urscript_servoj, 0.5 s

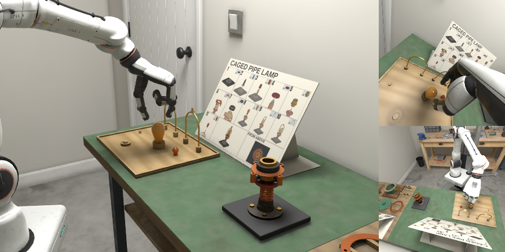R joints -54 0 108 -46 53 43, 441 416 131, 0 0 -100, 97 26 0, 32, tips 21 29 176, 21 104 178, 9 62 105, -14 57 94, -30 55 84. Torso joints 364. Camera 477 -853 554, 5 94 -35, 100 -6 -1
servoj([-0.9476, 0.0065, 1.8898, -0.8037, 0.9320, 0.7423])
rq_move(195)
set_thumb([0.021, 0.029, 0.176])
set_index([0.021, 0.104, 0.178])
set_middle([0.009, 0.062, 0.105])
set_ring([-0.014, 0.057, 0.094])
set_little([-0.030, 0.055, 0.084])
set_torso([0.364])

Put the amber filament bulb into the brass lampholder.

servoj([-0.9481, 0.0245, 1.8991, -0.8043, 0.9005, 0.7627])
rq_move(194)
set_little([-0.030, 0.055, 0.085])
